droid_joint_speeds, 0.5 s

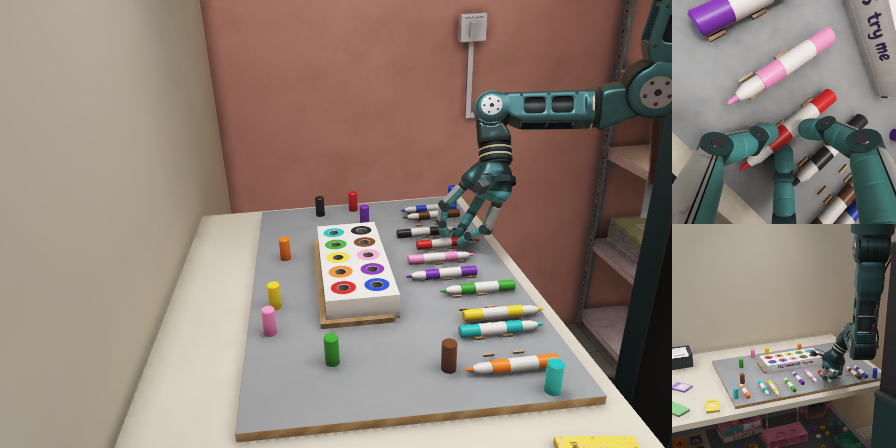R joints 39 0 88 33 -96 31, 400 -151 39, 45 -14 -88, 16 -96 23, 20, tips 0 -15 154, 21 12 152, -13 8 153. Torso joints 811. Camera 947 638 498, -32 -85 -41, -93 38 -6

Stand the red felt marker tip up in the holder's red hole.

[-0.01, 0.00, 0.07, 0.01, -0.06, 0.05, 0.96, 0.000, 0.002, -0.003, 0.000, 0.000, 0.000, 0.000, 0.000, 0.000, 0.000]
